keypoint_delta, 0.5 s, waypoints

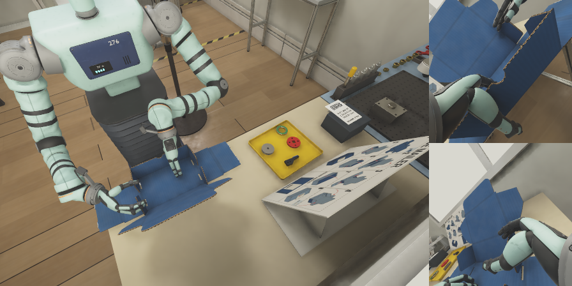R -253 594 246, 88 14 45, 44 6 -89, 58, tips 13 4 104, 18 75 105, 4 75 105. L -174 670 390, 1 100 -1, -37 1 93, 81, tips 14 6 103, 18 -89 104, 3 -90 105. Base. Camera 1463, -3 81 58, 100 4 0

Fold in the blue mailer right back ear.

R485503529497500505502501498t500499500i500500500m499499500 L502508497500497499490505521t500500500i500500500m500511503 B500500500
